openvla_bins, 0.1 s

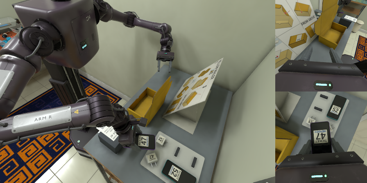R 4 214 586, 43 65 63, -8 72 -69, 67. L 176 -142 882, -9 98 -17, -100 -9 2, 60. Base. Camera 682, 5 -69 -72

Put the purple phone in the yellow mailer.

116 119 134 128 119 118 121 128 128 128 128 128 128 139 128 128 128
